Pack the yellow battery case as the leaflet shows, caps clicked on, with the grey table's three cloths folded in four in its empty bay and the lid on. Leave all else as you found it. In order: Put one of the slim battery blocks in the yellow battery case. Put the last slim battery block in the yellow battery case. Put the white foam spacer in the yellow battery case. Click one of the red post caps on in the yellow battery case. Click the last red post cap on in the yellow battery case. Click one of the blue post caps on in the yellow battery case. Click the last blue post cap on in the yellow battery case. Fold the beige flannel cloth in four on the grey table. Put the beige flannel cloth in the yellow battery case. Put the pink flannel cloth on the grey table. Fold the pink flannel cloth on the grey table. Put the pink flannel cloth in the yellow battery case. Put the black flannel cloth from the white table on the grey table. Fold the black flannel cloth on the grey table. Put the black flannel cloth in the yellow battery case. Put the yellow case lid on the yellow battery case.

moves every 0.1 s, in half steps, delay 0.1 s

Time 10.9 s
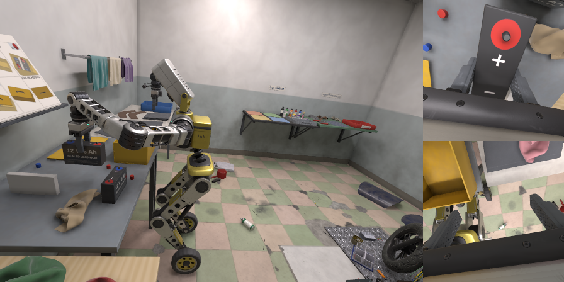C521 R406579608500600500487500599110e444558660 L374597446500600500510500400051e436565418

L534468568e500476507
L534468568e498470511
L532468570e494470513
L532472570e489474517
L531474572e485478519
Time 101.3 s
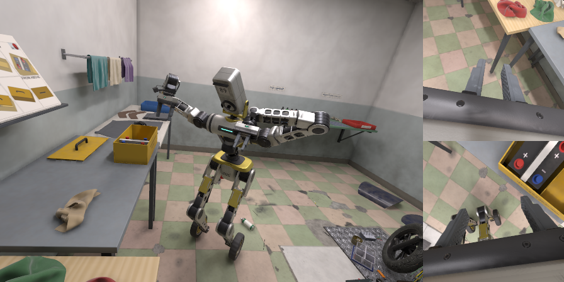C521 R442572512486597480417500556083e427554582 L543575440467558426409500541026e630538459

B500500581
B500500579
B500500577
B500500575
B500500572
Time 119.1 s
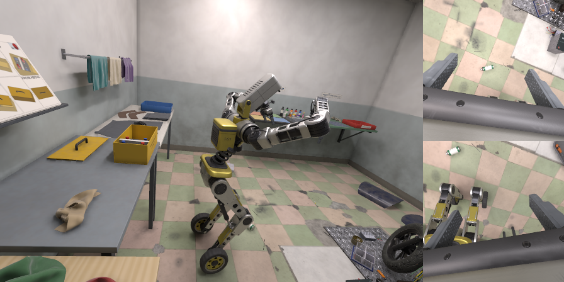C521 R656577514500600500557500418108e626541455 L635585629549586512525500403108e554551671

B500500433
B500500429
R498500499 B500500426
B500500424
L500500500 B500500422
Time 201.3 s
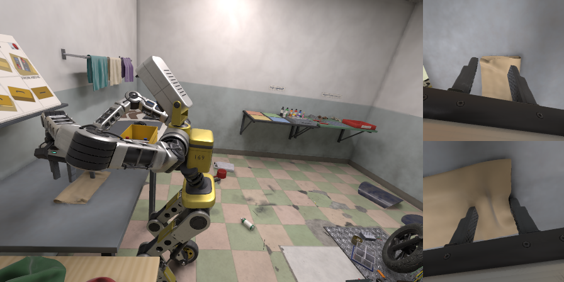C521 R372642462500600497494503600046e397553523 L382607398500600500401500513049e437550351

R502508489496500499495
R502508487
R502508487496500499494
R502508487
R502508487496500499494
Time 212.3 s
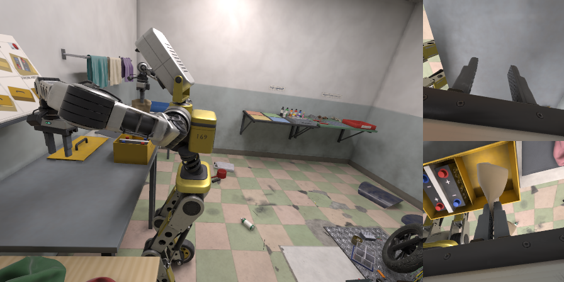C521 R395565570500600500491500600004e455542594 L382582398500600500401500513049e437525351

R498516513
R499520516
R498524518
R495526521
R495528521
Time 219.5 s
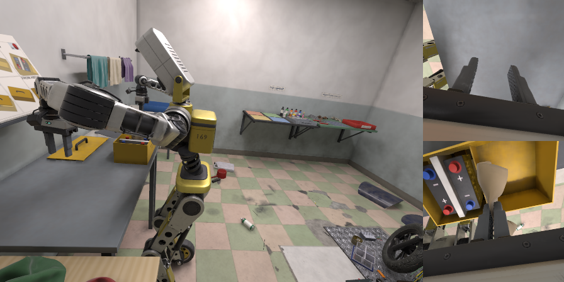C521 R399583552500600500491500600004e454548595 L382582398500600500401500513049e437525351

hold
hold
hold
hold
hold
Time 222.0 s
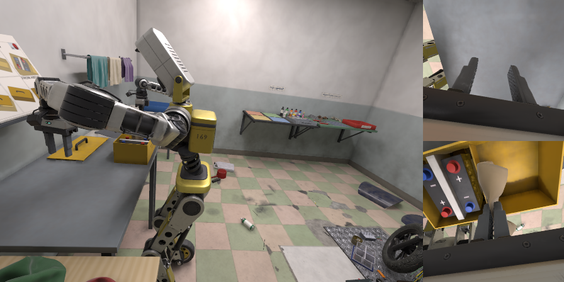C521 R400587551500600500491500600004e454549595 L382582398500600500401500513049e437525351

R497514529
R499514531
R497516529
R497518529
R498518528
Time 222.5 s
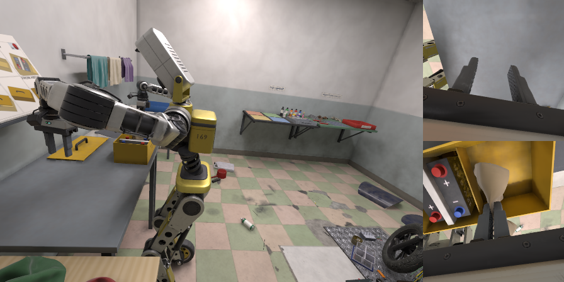C521 R399592558500600500491500600004e459553596 L382582398500600500401500513049e437525351

R497520527
R497520527
R497520527
R498522525
R499522523
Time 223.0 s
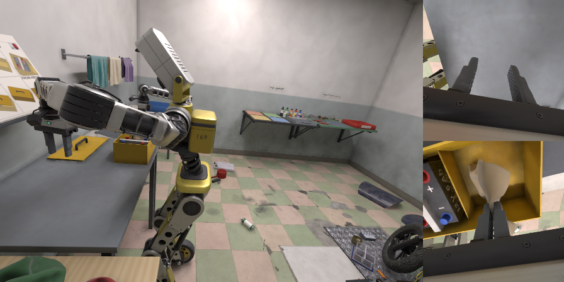C521 R398597566500600500491500600004e463556596 L382582398500600500401500513049e437525351

R499524523
R499526523
R497526522
R497524522
R498524521
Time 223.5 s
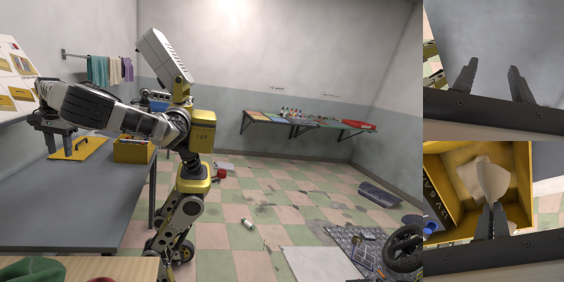C521 R398604573500600500491500600004e465557596 L382582398500600500401500513049e437525351

R498526521
R497526522
R498524521
R498522521
R498520518
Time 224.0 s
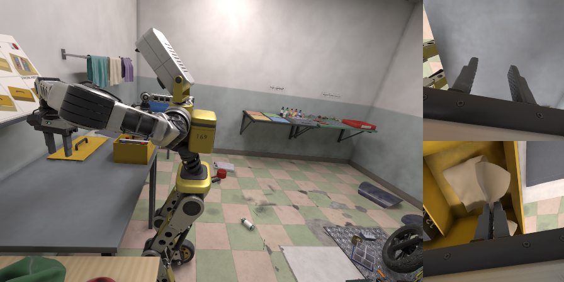C521 R397611578500600500491500600004e467558596 L382582398500600500401500513049e437525351

R498516513
R499512512
R500510507
R499508504
R499504504
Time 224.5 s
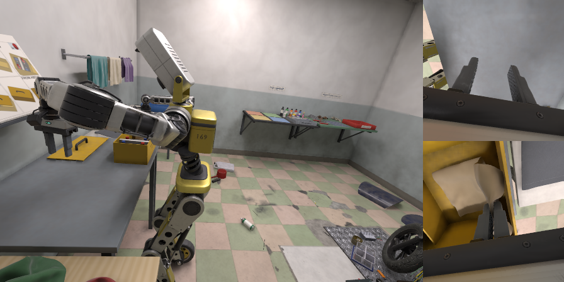C521 R397616582500600500491500600004e468558596 L382582398500600500401500513049e437525351

hold
R500500500
hold
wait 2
R499500497
R500502493503500499500
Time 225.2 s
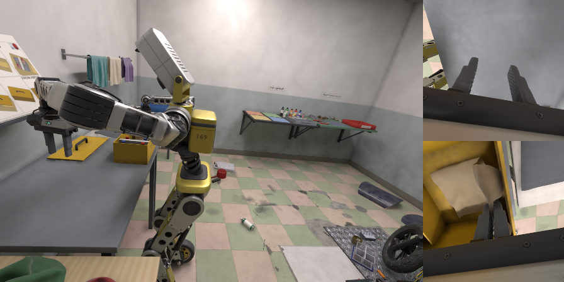C521 R397616583500600500491500600004e468558596 L382582398500600500401500513049e437525351

R501504488504500501500
R500504486506500502500
R501504484507500500500
R502506479507498500500
R501508477509498501500
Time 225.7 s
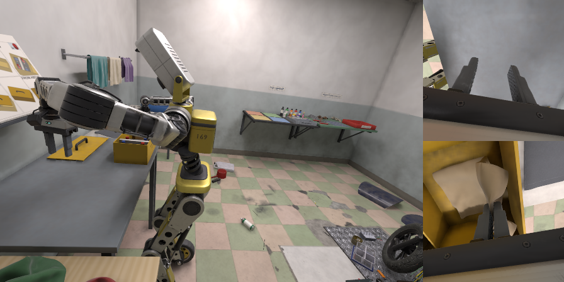C521 R397617579500600505491495600004e467558596 L382582398500600500401500513049e437525351

R501510477509500501500
R500512478510500499500
R500512478510498499500
R502514479508498498500
R502514479508498498500
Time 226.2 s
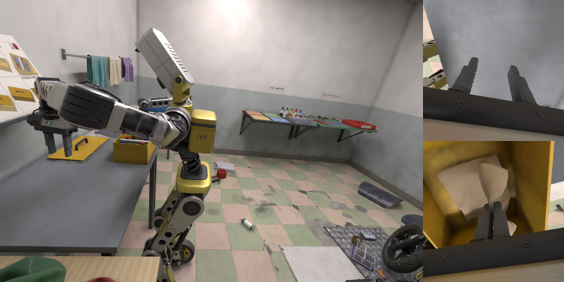C521 R397620572499599514490486599004e462556596 L382582398500600500401500513049e437525351

R502514479510498499500
R501516481510498499500
R501518481510498499500
R500520483511498498500
R500520483511498498500
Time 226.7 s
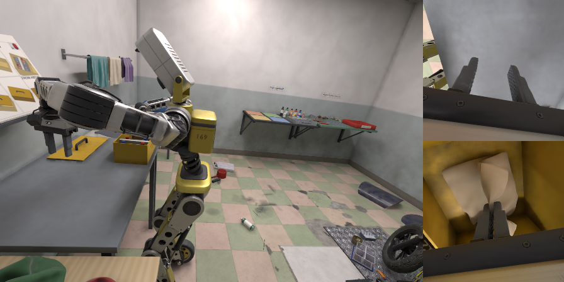C521 R397625567500597523488477597004e455554595 L382582398500600500401500513049e437525351

R501520484510498499500
R502520487510498499500
R501518488508498498500
R501516491507500497500
R500512493506500499500
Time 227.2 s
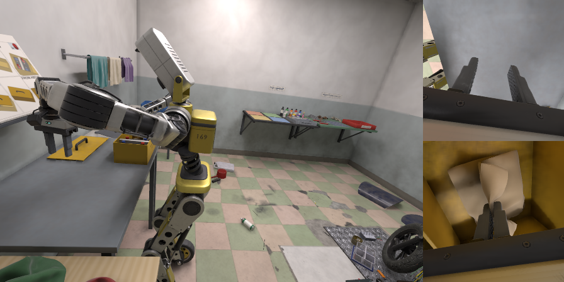C521 R398630563501595532486469594004e446553593 L382582398500600500401500513049e437525351

R501510496506500499500
R499508497
hold
hold
R501500498
hold
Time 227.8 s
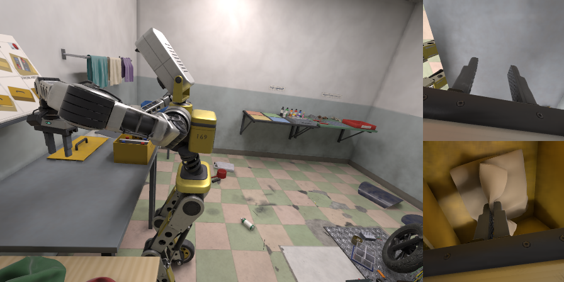C521 R398633562502594534486466593004e442553592 L382582398500600500401500513049e437525351

hold
R500502500498500499510
R501502498496500499519
R501502496491500499500
R501504491487500498506
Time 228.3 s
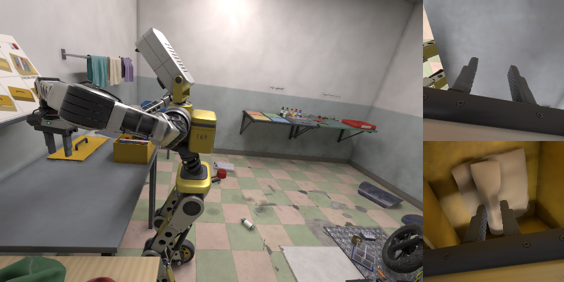C521 R398633562503594533486468594023e442553592 L382582398500600500401500513049e437525351

R502504487482502498500
R504504483479502498504
R504504483481502497500
R503502485485502497500
R501500488488500499500
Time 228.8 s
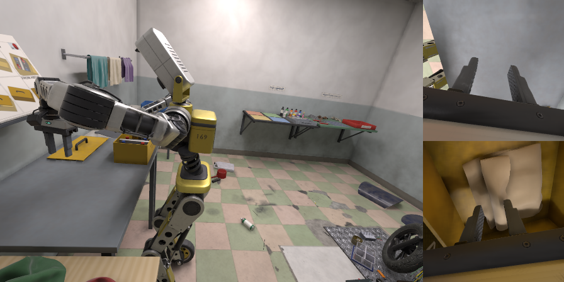C521 R398634558505598517487484598033e446554593 L382582398500600500401500513049e437525351

R502502494493500500500
R501502498
R501500498
hold
hold
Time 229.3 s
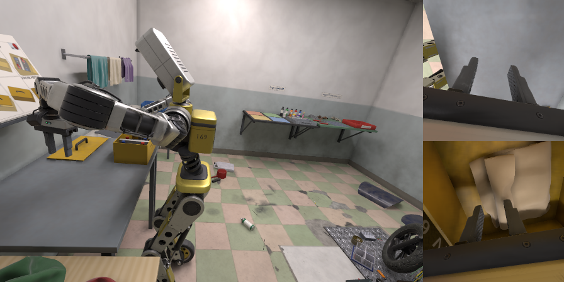C521 R399634556506599511487490599033e447554594 L382582398500600500401500513049e437525351

R499500502497500501503
R498500503494500498508
R497498505489500498500
R496496507485500497509
R495494511479502498500
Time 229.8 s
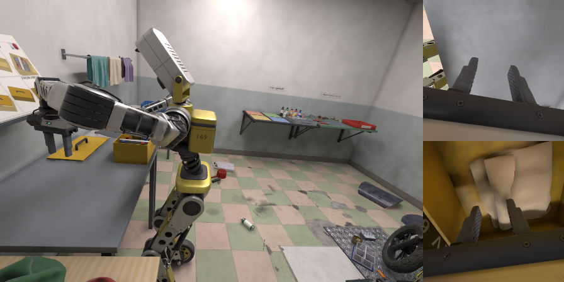C521 R398634557506600507487494599041e449554594 L382582398500600500401500513049e437525351

R494494513475502498510
R494494513473502497500
R494498513475502495500
R495508511482502498500
R496516507493502500496
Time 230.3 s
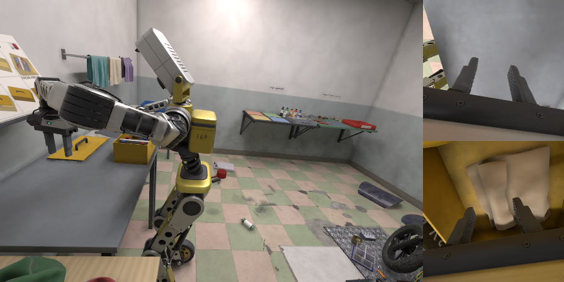C521 R397633560510598484489517598060e455555595 L382582398500600500401500513049e437525351

R500518500
R501518491500500500491
R502512482
R503504478500500500490
R504502476
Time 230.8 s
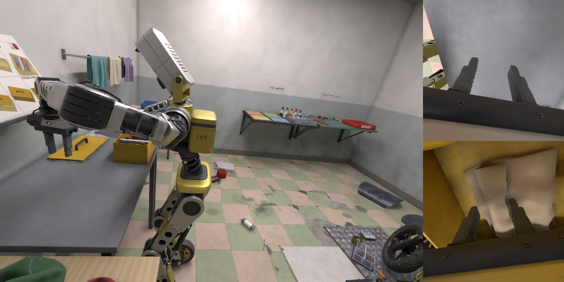C521 R396637559510598480490521597047e453555595 L382582398500600500401500513049e437525351

R503502473500500500492
R502502475
R503502478500500500495
R503502481
R503502485
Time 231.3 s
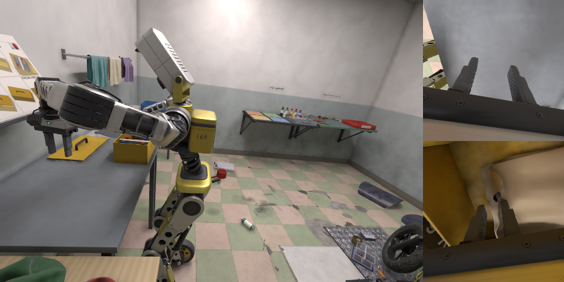C521 R397637552510598481490520597024e451555594 L382582398500600500401500513049e437525351

R501502491
R501500496
hold
R500500500500500500497
R500500500500500500497
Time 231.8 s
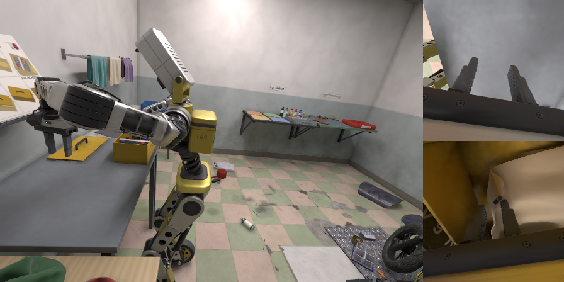C521 R398638550510598481490520597024e450555594 L382582398500600500401500513049e437525351

hold
hold
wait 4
R500496500
R501492498
R499486497
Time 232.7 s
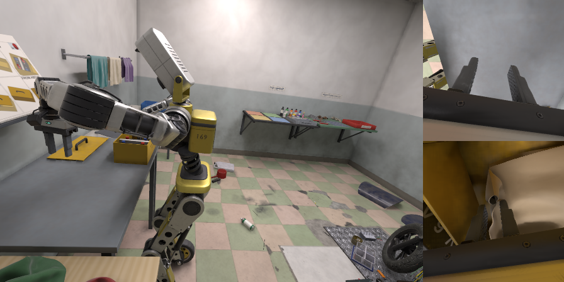C521 R398637550510598481490520597021e450555594 L382582398500600500401500513049e437525351

R500482500
R499480504502500501500
R499478509506498502500
R498476511509498501500
R498476511509500501500
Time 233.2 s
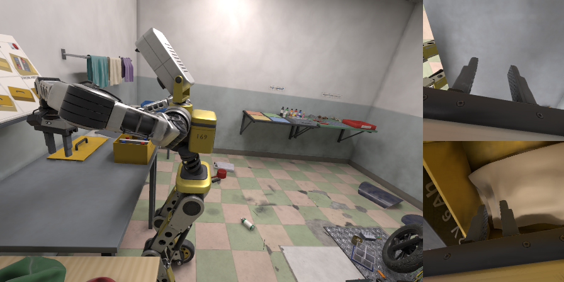C521 R398632551509598484489517598021e452555595 L382582398500600500401500513049e437525351

R499478509507500500500
R499484509507500500500
R498488506
R499490504503500499500
R501494503
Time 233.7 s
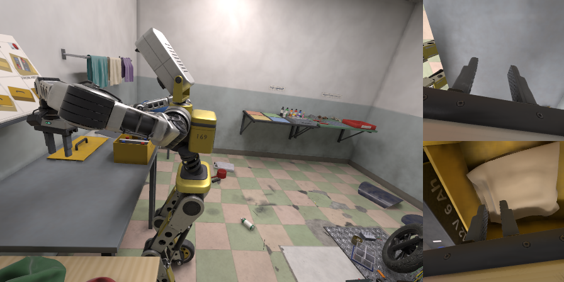C521 R397627553508599489489511599021e453555595 L382582398500600500401500513049e437525351

hold
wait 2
R500496500502500501500
R500492500503500502503
R499484502503502502500
R501476503503502502505
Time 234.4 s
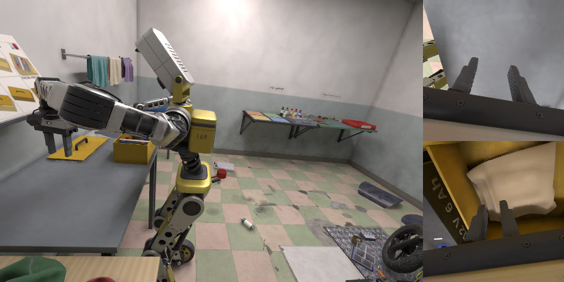C521 R397625554508599491489510599021e453554595 L382582398500600500401500513049e437525351

R501466503505504503500
R499458502507506507503
R498450503507506507500
R500442507508508506504
R498438513507510504500
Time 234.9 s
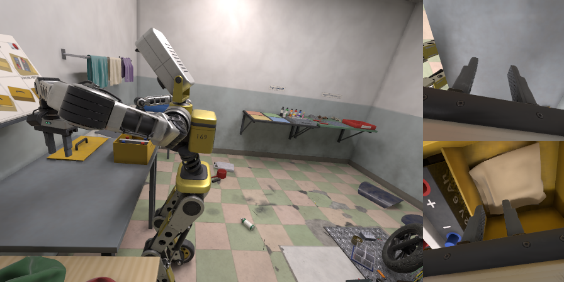C521 R397615554503600496493504600029e456554595 L382582398500600500401500513049e437525351

R497438519505512503503
R496440524502514501500
R498444525500516500500
R497452522500514500500
R497460519501512498504
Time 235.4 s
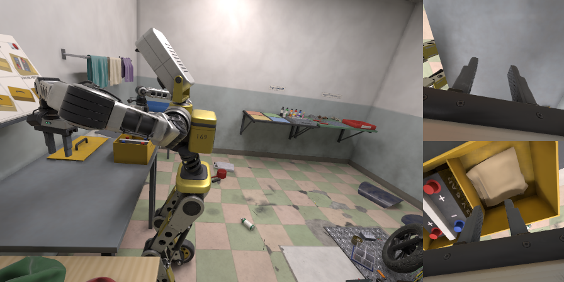C521 R397598560500600500505500600036e459553596 L382582398500600500401500513049e437525351

R497468515501508498500
R498476511500506500500
R499484509500504500500
R498490506500504500500
hold
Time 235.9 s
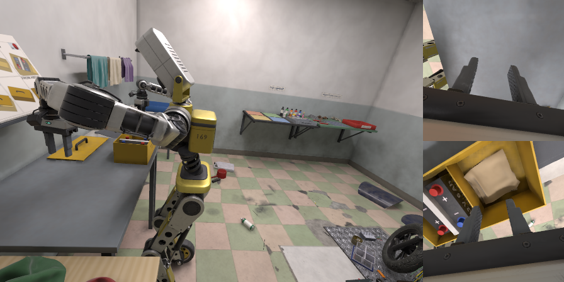C521 R396590564500600500513500599040e458553596 L382582398500600500401500513049e437525351

hold
hold
B500500502
B499500507
B499500513
B499500520
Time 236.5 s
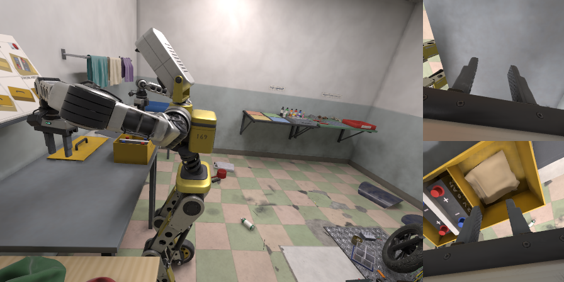C521 R395589563500600500513500599040e457552595 L383582398500600500401500512049e438525351

B499500527
L501500498 B498500534
L501500498 B497500541
R501498498 B497500547
B497500552
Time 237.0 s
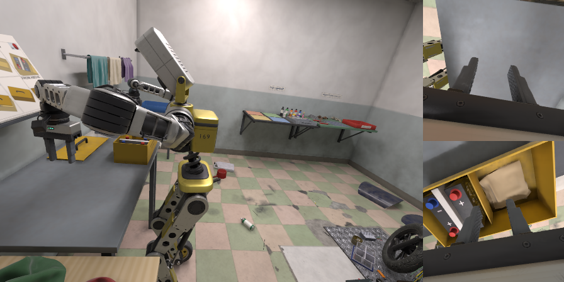C521 R386589553500600500502500600040e443552592 L392582387500600500400500501049e453525347

R498500499500498500500 B497500557
L501500498 B496500562
B496499567
B496499571
B496500574
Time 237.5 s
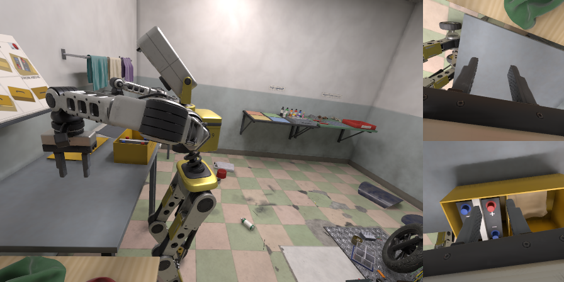C521 R370589529500600500478500598040e418552580 L415582368500600500402500478049e483525343

R498500499 B496500576
B495500579
R500500500 B495500581
L502500501 B495500581
B495499581
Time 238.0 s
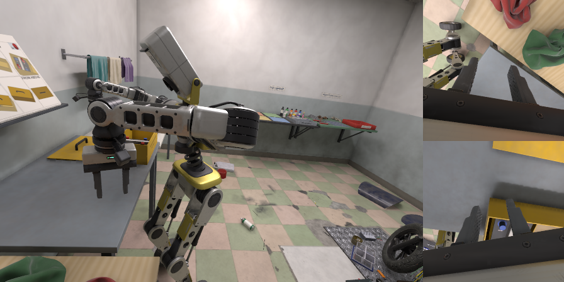C521 R359589493500600500450500587040e389552556 L450582354500600500413500450049e522525350

B495499582
B495499581
B496500579
B496500577
B496500575
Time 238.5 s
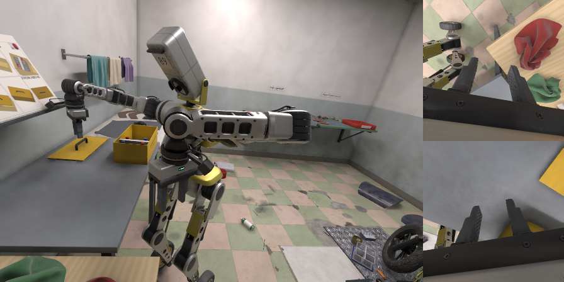C521 R360589454500600500426500567040e368552524 L489582350500600500433500426049e559525369

B496500572
B496500567
B496500563
B496500559
L498500499 B497499554
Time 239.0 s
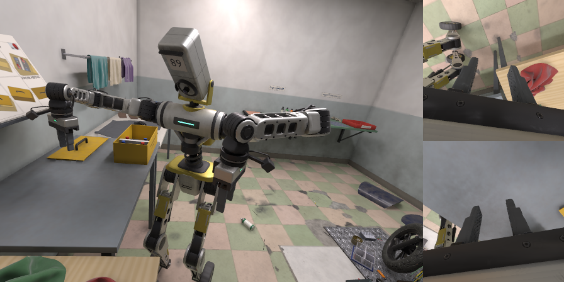C521 R370589422500600500410500544040e360552491 L523582357500600500456500410049e585525393

B497499548
R499500502 B498500541
B498500535
L500500500 B498500529
B498500523
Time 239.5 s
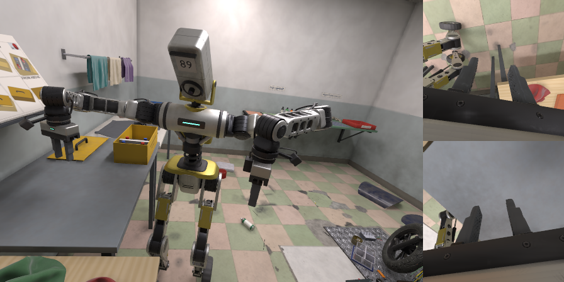C521 R381589404500600500404500528040e358552470 L543582366500600500472500404049e597525413

B499500515
R499500502500502500500 L498500499 B500500508
B498500503
B489500500
B475500499
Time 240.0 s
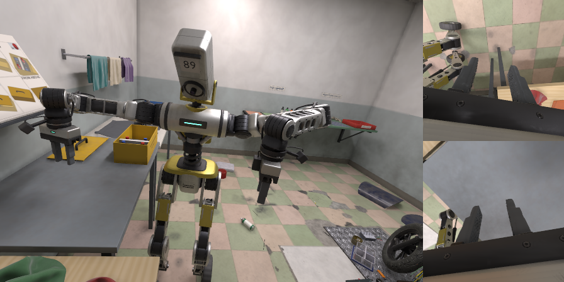C521 R385589399500600500403500523040e359552464 L548582369500600500477500403049e600525419

B461500499
B451500500
B445500500
B441500499
B441500499
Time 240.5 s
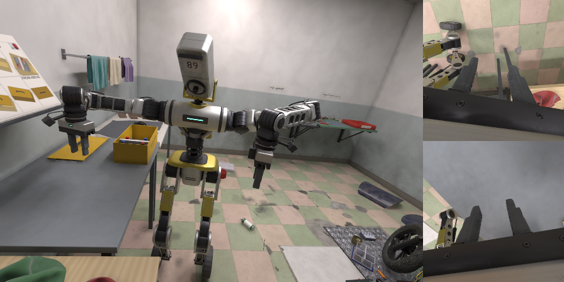C521 R385589418500600500403500524040e360552486 L549582388500600500477500403049e601525441

B444500499
B451500500
B460500500
R499502497 B472500500
B485500500
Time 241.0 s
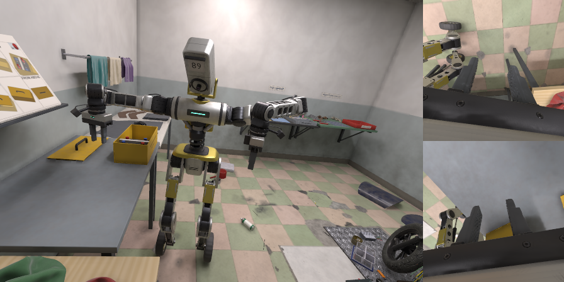C521 R387589451500600500403500524040e362552516 L551582420500600500477500403049e603525470

B496500498
B501500491
B501500482
B499500473
B497500465
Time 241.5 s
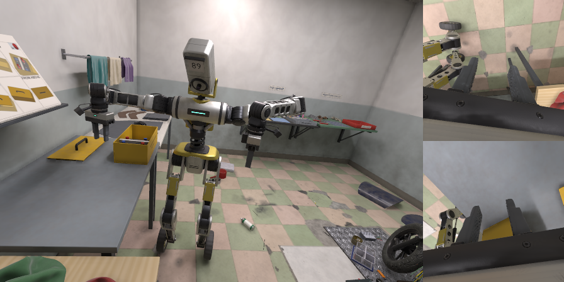C521 R385589457500600500404500527040e362552523 L548582422500600500474500403049e601525470

R499500502 L497500501 B497500457
B497500449
R499500502 L498500499 B496500442
B496501436
B496501431
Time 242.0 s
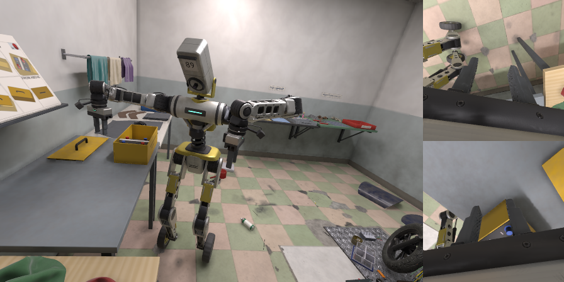C521 R374589479500600500410500543040e363553548 L528582415500600500457500410049e589525453

L500500500 B496500427
B496500424
R499500502 B496500422
L500500500 B496500421
B496500421
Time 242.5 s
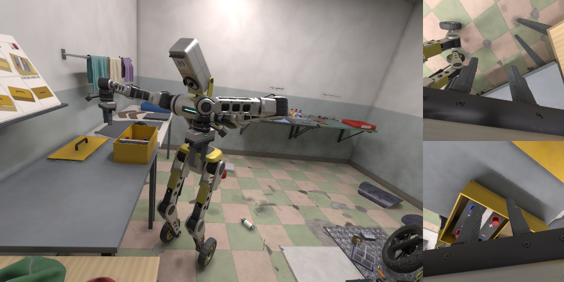C521 R365589517500600500426500567040e374553586 L494582412500600500434500425049e564525431

B496501422
B496501424
B496500428
B497500432
B497500437
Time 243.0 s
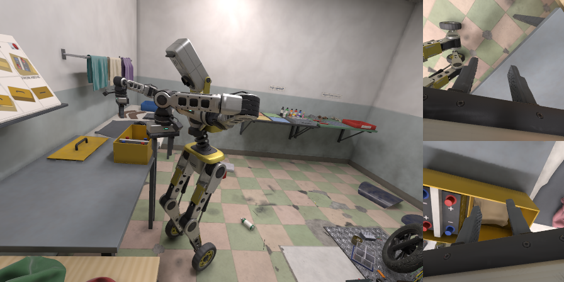C521 R368589557500600500449500586040e397553621 L460582419500600500414500448049e532525417

B497500443
B497500450
B498500457
R499500497 L501500498 B498500465
B499500474
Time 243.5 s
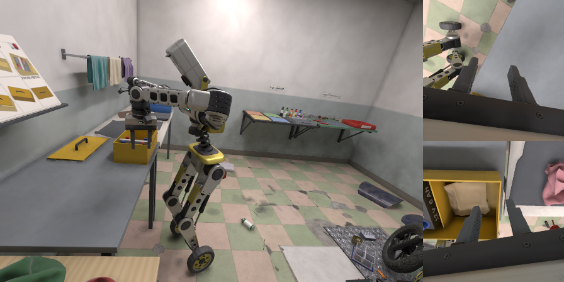C521 R377589585500600500468500595040e418553641 L438582430500600500405500467049e508525413

B499500483
R498500499 L501500498 B500500491
hold
hold
hold
